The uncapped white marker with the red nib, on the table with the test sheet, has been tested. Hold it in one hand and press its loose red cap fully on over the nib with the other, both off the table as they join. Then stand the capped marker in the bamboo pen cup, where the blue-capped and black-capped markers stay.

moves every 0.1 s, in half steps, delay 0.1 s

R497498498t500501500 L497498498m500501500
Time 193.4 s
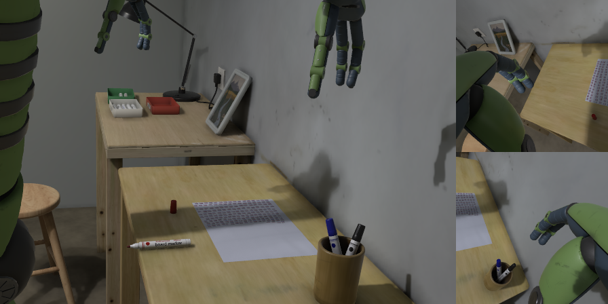C517 R536529443500600500549500587118t515472641i523610644m506610644e450482363 L445532533500600500451500413118t515527641i523390644m506390644e341482476

R490508505500498500500t500506502i500494500m500494500 L497502501501502498500t500495502i500506500m500506500
R479524518500492500500t500511502i500488500m500488500 L495508504502508494500t500489502i500512500m500512500
R463546536500486500500t500511504i500488500m500488500 L494516510503514488500t500489502i500512500m500512500
R451566552498480499500t500512501i500488500m500488500 L491524514504520483500t500492503i500512500m500512500
R441580562498476499500t500509499i500488500m500488500 L492528516506522480500t500490500i500512500m500512500
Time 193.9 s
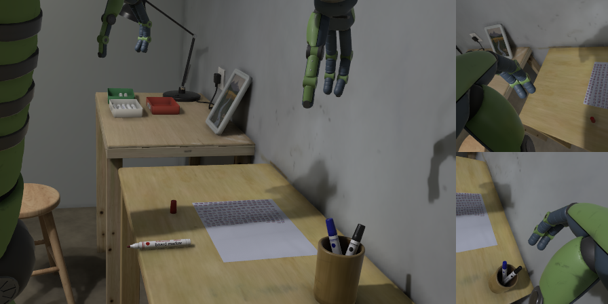C517 R532535447500600500544500590100t515483644i523598644m506598644e450482363 L444534534504600501447503415099t515517643i523402644m506402644e339482476

R437586566498474499500t500505498i500488500m500488500 L492530516507524478500t500492499i500512500m500512500
R435588565500472500500t500505500i500488500m500488500 L494532517507526478500i500512500m500512500
R435588565500474500500t500506501i500488500m500488500 L494532517507526478500t500495500i500512500m500512500
R438588565499474502500i500495500m500495500 L493534519506526480500t500492499i500505500m500505500
R437588566499474502500t500508499i500496500m500495500 L493532519504526479500t500491500i500505500m500505500
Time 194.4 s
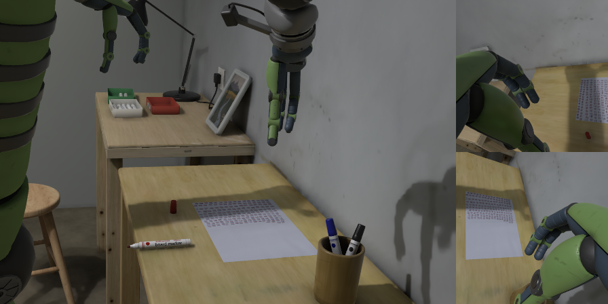C517 R519554461500600498526502596070t515493645i523578644m506579644e454482365 L445541538519598503433516427071t515508645i523422644m506422644e330482478

R438588565499474502500t500506501 L494532517504526479500t500493501i500503500m500503500
R435588565500474500500t500505501 L494532517505524477500t500490501i500503500m500503500
R439584563500474500500t500505501 L494530517507524478500t500497500i500503499
R441578560498476499500t500504500 L494530517506522480500t500489502i499509498m500505499
R446574556498478499500t500504500 L494528517505522482500t500497500i500500501m500501500
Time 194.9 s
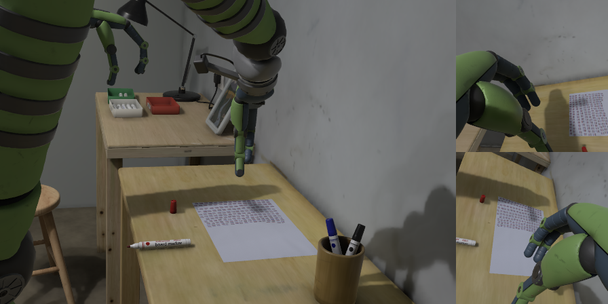C517 R506573476500600497507503600059t515502645i523576644m506576644e462483374 L445548542535594502424529441055t515496646i523427643m506425644e324483482

R452568550500480500500t500502501i500497500m500499500 L495526516504520483500t500493501i500502500m500502499e474524548
R454562547500480500500t499501500i500499500m500501500 L494524513504518486500t500501500i501495501m500498501
R458558544500482500500m500501500 L497522512504516486500t500501500
R455560545500482500500i500501500 L496524514504518486500
R454564547500482500500i500501500 L495524516504518483500i500499500m500499500e456554581
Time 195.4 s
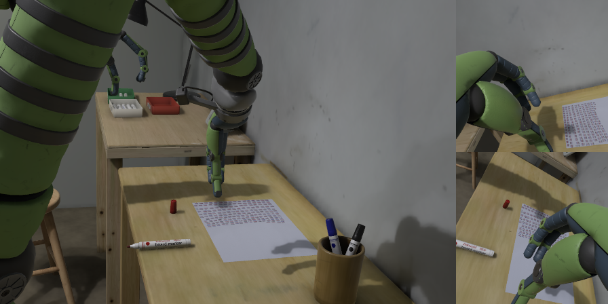C517 R497587486501600496492504600055t515505646i523575644m506576644e470484385 L445554545545589500421540453051t515492646i523426644m506426644e318488492

R451570552500478500500m500499500 L494526517504520483500
R446576556500476500500 L494528517505522482500
R445578557499476502500 L494530520506524480500
R450570553500480500500 L493530522507526478500
R458556544500484500500 L496530521505526477500
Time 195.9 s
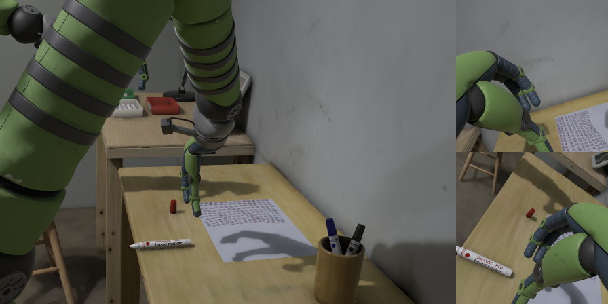C517 R486603498501600495476505597055t515506646i523576644m506575644e478489400 L444560549555583494420551467052t515492646i523425644m506425644e308503510

R469542530500488500500 L496532521505526477500
R479528518500492500500 L496528517505522482500
hold
R496502502
R498498499
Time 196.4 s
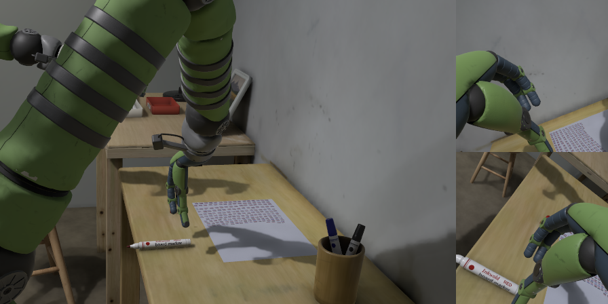C517 R480611504502600495469505595055t515506646i523576644m506575644e483494410 L444565552564576488424562481052t515492646i523425644m506425644e299526528

hold
hold
hold
L499498497
R499496497 L499496494
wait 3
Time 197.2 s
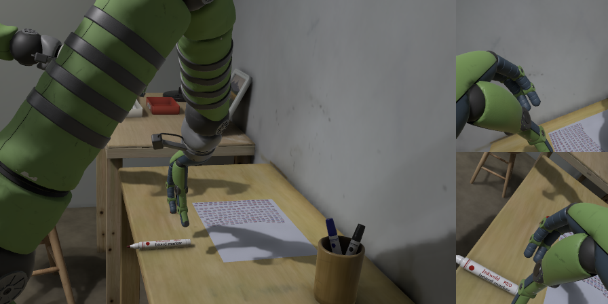C517 R480610504502600495469505595055t515506646i523576644m506575644e483493410 L444565552564576488424562481052t515492646i523425644m506425644e299527528

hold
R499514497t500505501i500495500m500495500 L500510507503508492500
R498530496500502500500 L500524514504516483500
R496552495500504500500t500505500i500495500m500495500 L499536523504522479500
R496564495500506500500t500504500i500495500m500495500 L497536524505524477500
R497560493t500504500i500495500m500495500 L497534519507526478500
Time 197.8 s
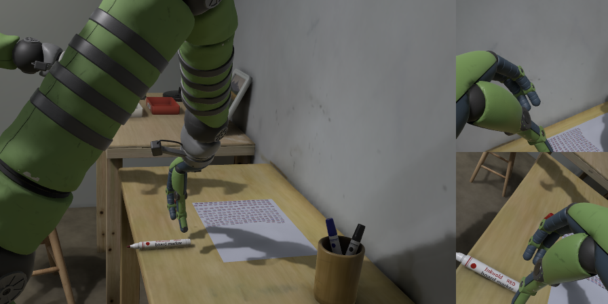C517 R480615503502600495470505595045t515510646i523571644m506570644e484495412 L445568554568571484427567488052t515492646i523425644m506425644e298538533

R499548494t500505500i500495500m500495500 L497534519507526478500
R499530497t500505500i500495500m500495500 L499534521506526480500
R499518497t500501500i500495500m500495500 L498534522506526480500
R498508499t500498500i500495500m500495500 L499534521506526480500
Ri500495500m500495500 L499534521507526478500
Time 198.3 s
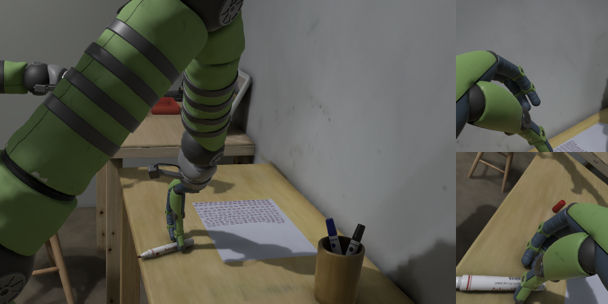C517 R480625503502600495472505596031t515517646i523563644m506562644e488499416 L445575558575561473438578504052t515492646i523425644m506425644e300562541

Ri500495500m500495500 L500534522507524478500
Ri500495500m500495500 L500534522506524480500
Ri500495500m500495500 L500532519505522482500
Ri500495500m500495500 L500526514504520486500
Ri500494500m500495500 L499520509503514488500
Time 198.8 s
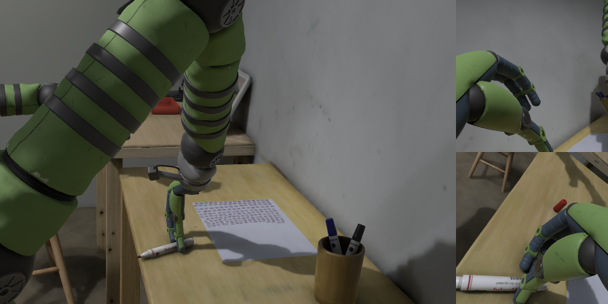C517 R480625503502600495472505596025t514514646i523555644m506554644e489500416 L445582562577550462453586518052t515492646i523425644m506425644e309579544

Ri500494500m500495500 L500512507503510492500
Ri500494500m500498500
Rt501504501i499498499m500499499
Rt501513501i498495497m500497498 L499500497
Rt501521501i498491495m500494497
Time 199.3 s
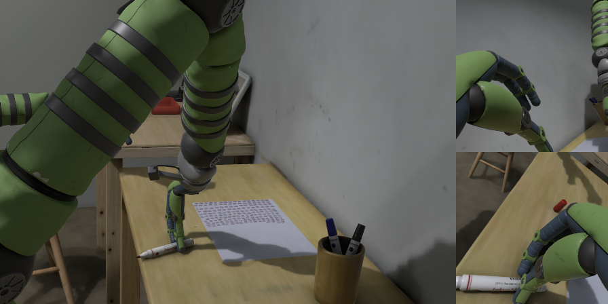C517 R480625503502600495472505596019t515514647i523546644m506550644e489499416 L445585564577547457459588522052t515492646i523425644m506425644e314584545

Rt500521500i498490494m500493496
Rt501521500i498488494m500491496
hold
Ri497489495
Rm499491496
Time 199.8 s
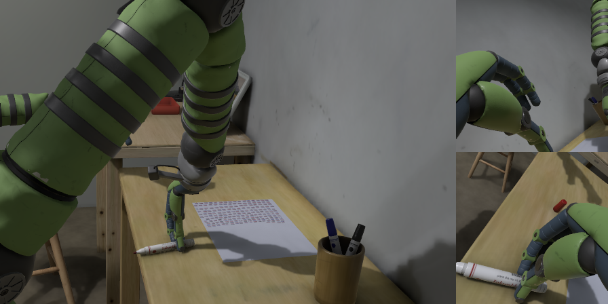C517 R480625503502600495472505596012t515520647i524544642m507549644e489499416 L445585564577547457459588522052t515492646i523425644m506425644e314584545

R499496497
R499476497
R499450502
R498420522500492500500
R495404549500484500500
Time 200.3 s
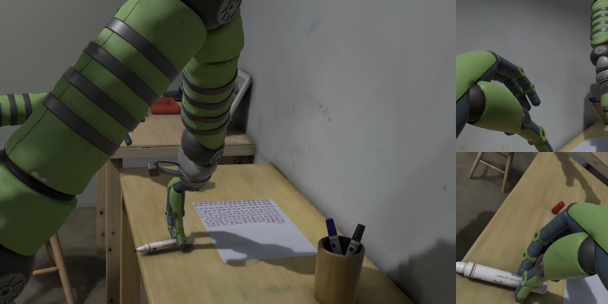C517 R480622503501600495472505596011t515520647i523544642m507548644e487498414 L445585564577547457459588522052t515492646i523425644m506425644e314584545

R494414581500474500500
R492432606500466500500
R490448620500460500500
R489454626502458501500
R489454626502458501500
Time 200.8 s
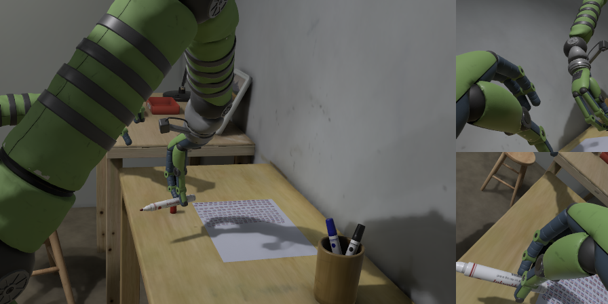C517 R478606520502600495454505589011t515520647i523544642m507548644e485499421 L445585564577547457459588522052t515492646i523425644m506425644e314584545

R487456625502458501500i497491496m499492496
R483456624500458500500
R477456623500460500500
R462458620500460500500
R448460612502462501500
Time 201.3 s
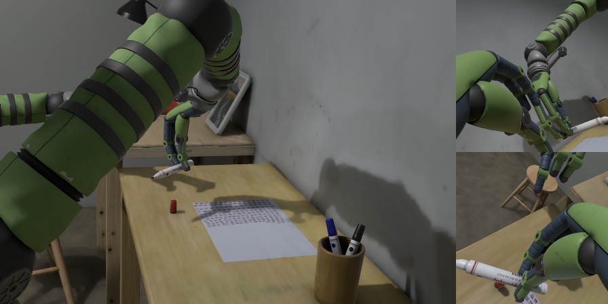C517 R475596547503600496429505570011t515520647i521545643m506548644e485513443 L445585564577547457459588522052t515492646i523425644m506425644e314584545

R440468595503468499500
R441474574503474499500
R450480553501482498500
R461486535500486500500
R477492518
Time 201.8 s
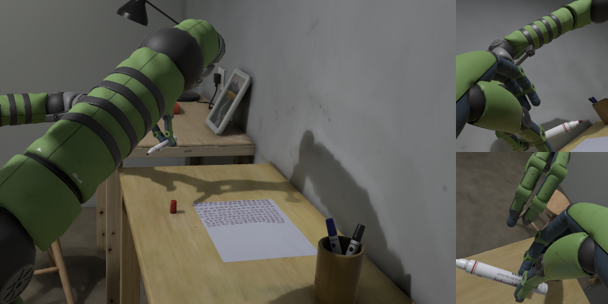C517 R464590567504600497415505552011t515520647i521545643m506548644e475529465 L445585564577547457459588522052t515492646i523425644m506425644e314584545

hold
hold
hold
Rt500519500 L511502493501498498500t500498500i500503500m500503500
L525510487504494498500t500496500i500505500m500505500
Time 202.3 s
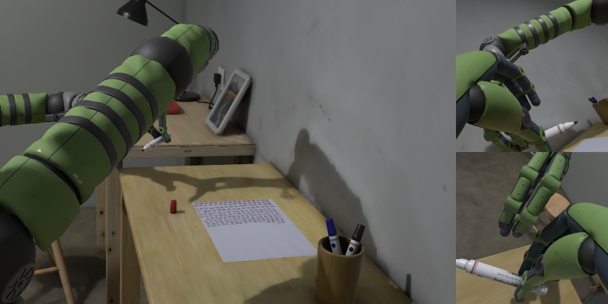C517 R461589570504600497413505549011t515520647i521545643m506548644e472532468 L445585564577547457459588522052t515492646i523425644m506425644e314584545

L543518477504488498500i500505500m500505500
L553524472507486497500t500496500i500505500m500505500
R499498497 L550524473505486496500t500495500i500505500m500505500
L542520479504488498500t500495500i500505500m500505500
L529512485504492498500t499495500i500505500m500505500
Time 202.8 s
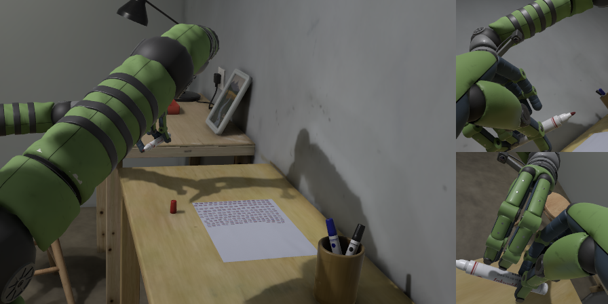C517 R461589570504600497413505549011t514520647i521545643m506548644e472532468 L454590560581546465459589522036t515485646i523434644m506434644e316588545

L519506488503494499500t499495500i500505500m500505500
Lt500495500i500505500m500505500
L505500496t500495500i500505500m500506500
Lt500495500i500505500m500506500
Lt500495500i500505500m500506500
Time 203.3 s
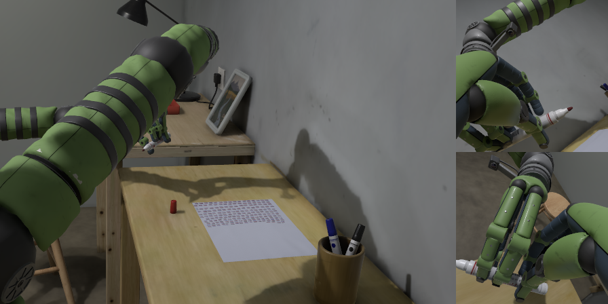C517 R461589570504600497413505549011t514520647i521545643m506548644e472532468 L457591559583546468459589522020t515477647i523442644m506442644e317590544

Lt500495500i500505500m500506500
Lt500501500i500506500m500501500
Rt500519499i499491495m500493497 Lt500494500i499503498m500502498
Lt501482500i498508496m500505497
Lt502470498i497514493m500509496
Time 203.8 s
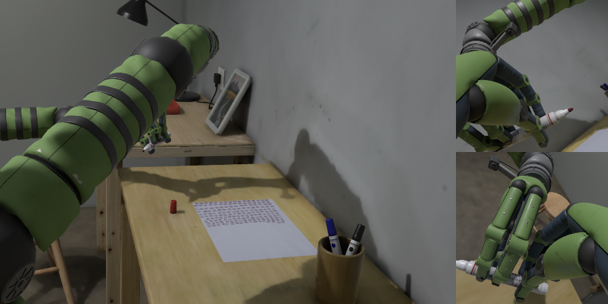C517 R461589570504600497413505549011t514520647i522545643m506548644e472532468 L457591559583546468459589522014t515476647i523446644m506446644e317590544

Lt502469497i497517492m500510495
Lt502470496m499511495
hold
hold
hold
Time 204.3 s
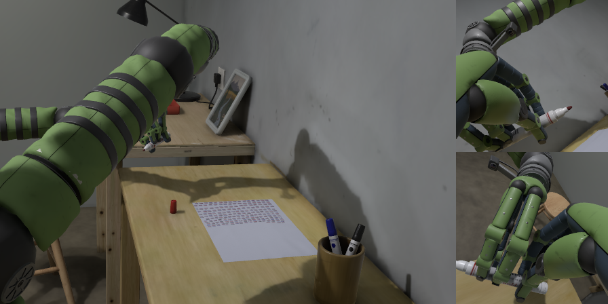C517 R461589570504600497413505549011t514520647i522545643m506548644e472532468 L457591559583546468459589521011t514472647i524446644m506446644e317590544

Rt500514500i499494497m499494497
Rt500505500i500498499m500498499
Rt500499500i500501500m500501500
Rt500499500
R499498497t500498500i499502500m500502500
Rt500498500i500502500m500503500
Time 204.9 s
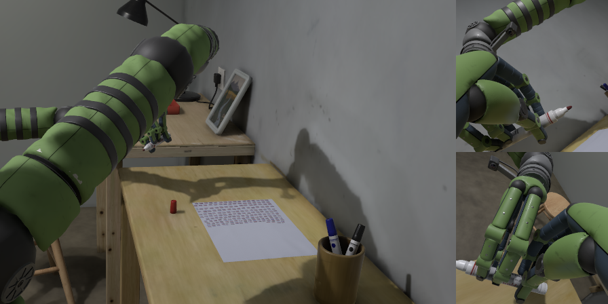C517 R461589570504600497413505549014t514518646i523546643m506550644e472532468 L457591559583546468459589521011t514472646i524446644m505446644e317590544

Rt500494500i500508500m500507500
Rt501488499i501519501m500514499
Rt501483498i500520501m500514499
Rt501488499i500519501m500515500
Rt500496499m500511500
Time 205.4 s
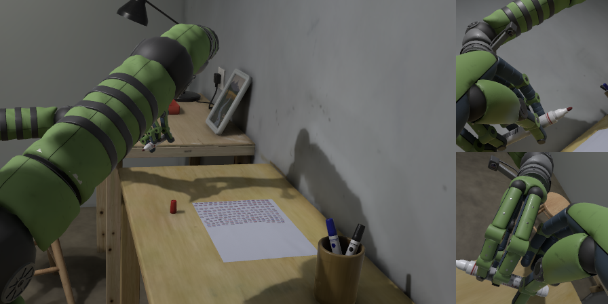C517 R461589570504600497413505549042t515506646i523564644m506563643e472532468 L457591559583546468459589522011t514472646i524446644m506446644e317590544

Rt500502500
Rt500504501
Rt500504501
R503494495 Lt504471497m500512494
R515480488t500502500
R529464480502502501500
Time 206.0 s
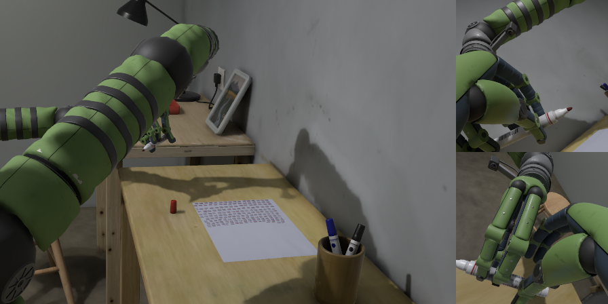C517 R461589570504600497413505549054t515506646i523574644m506574644e472532468 L457591559583546468459589522011t514472646i524446644m506446644e317590544

R546464465505512503500
R557474448507524504500
R560492439510536506500
R557508437512540507500
R550522439512542507500 L500498500494498501500
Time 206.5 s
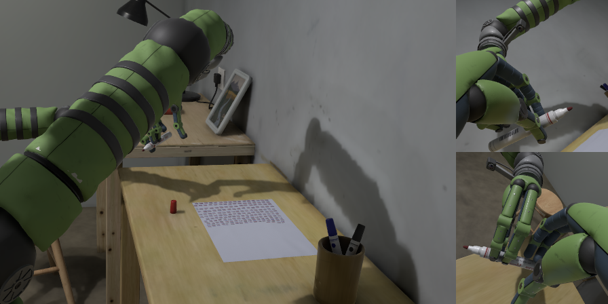C517 R470584563502600500419501559053t515507646i523574644m506574644e480522457 L457591559583546468459589522011t514472646i524446644m506446644e317590544

R543528444512542507500 L500498500487496501500
R529536450512542508500 L499498502479494503500
R516544456512542508500 L498500503472494503500
R501556461511542509500 L498500503469492504500
R491564466511542509500 L498500506467492503500t505471497i496517492
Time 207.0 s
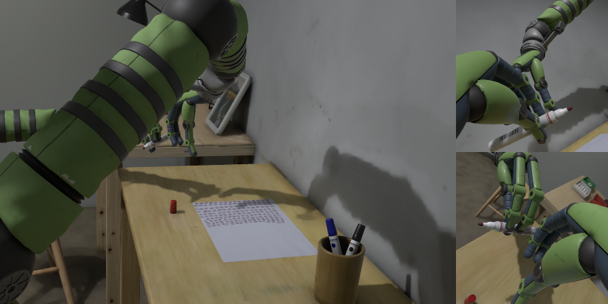C517 R478591552497600509441491580053t515507646i523574644m506574644e488511438 L457591559583544466457590511011t514472646i524446644m506446644e316591544

R484568469512542508500 L498500503467492503500
R482566472512542508500 L498500503467492503500
R484560476510538506500 L498500503467492503500
R488550478508532505500 L498500503468490506500
R489538484507524504500 L498500503466490505500
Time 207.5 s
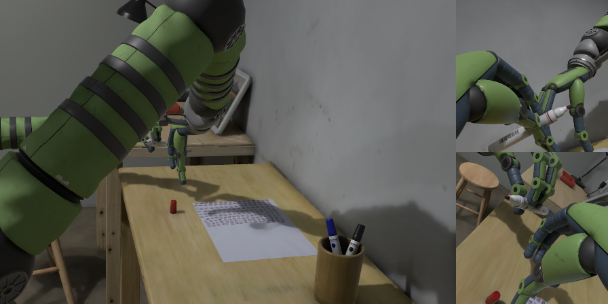C517 R475605546495598518470481593053t515507646i523574644m506574644e490507431 L457591560584537461455588487011t515472647i522446644m506446644e313595543

R491528487506516502500 L498500503469492504500
R495516492503510502500 L499500502477494502500
hold
hold
hold
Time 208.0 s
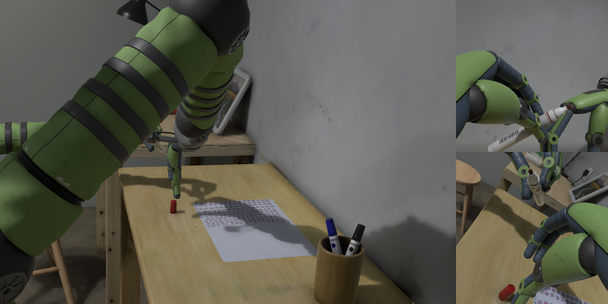C517 R474611544496597522482477596053t515507646i523574644m506574644e491508430 L457591561585531458454582467011t515472647i522446644m506446644e311597542

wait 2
R497518498t500504500i500495500m500495500 L499498502490498501500
R492540497501500498500 L498498503480494502500
R492558497t500505500i500495500m500495500 L497500505472492503500t503471497
R495558497t500505500i500495500m500495500 L498500503469492504500
R498546496t500505500i500495500m500495500 L498500503469492504500
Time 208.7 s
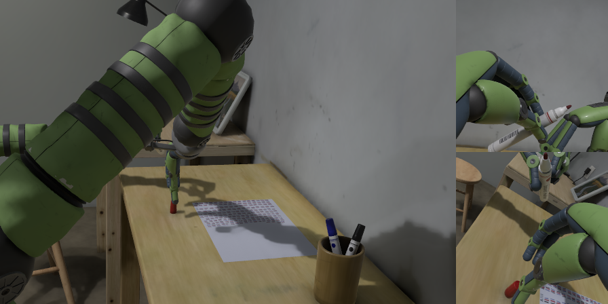C517 R473616545496597523482477596043t515511646i523569644m506569643e493511432 L457591562586528458454578458011t515472647i522446644m506446644e310599542

R498534496t500505500i500495500m500495500 L498500503467492503500
Rt499505500i500495500m500495500 L496500502467492503500
R501508498t499505500i500495500m500495500 L498500503467492503500
Rt500505500i500494500m500495500 L499500502466492505500
Rt500505500i500494500m500495500 L499500502466492505500
